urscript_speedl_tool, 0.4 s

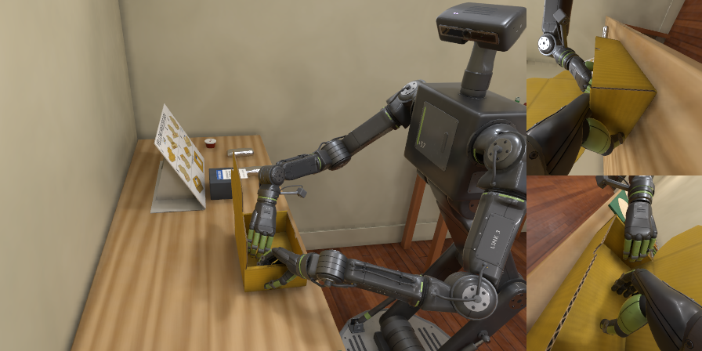R 12 747 940, -21 98 -1, 1 -1 -100, 57, tips 15 11 125, 21 82 125, 4 83 125, -13 84 122, -27 85 109. L 26 735 794, -69 72 -2, 20 16 -97, 7, tips 17 -31 124, 21 -51 123, 4 -54 124, -12 -55 122, -26 -57 110. Base. Camera 1565, 1 47 88, 100 -2 0

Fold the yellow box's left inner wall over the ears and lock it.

speedl(in_tool([0.000, 0.000, 0.000, 0.00, 0.00, 0.00]), a=5) # right
rq_move(97) # right
set_thumb([0.000, 0.000, 0.000]) # right
set_index([0.002, 0.003, 0.000]) # right
set_middle([0.000, 0.000, 0.000]) # right
set_ring([0.000, 0.000, 0.000]) # right
set_little([0.000, 0.000, 0.000]) # right
speedl(in_tool([0.000, 0.000, 0.000, 0.00, 0.01, 0.01]), a=5) # left
rq_move(230) # left
set_thumb([0.001, 0.037, 0.010]) # left
set_index([0.001, -0.012, 0.003]) # left
set_middle([0.000, -0.010, 0.002]) # left
set_ring([-0.001, -0.010, 0.002]) # left
set_little([0.006, -0.014, 0.003]) # left
set_base([0.000, 0.000, 0.000])
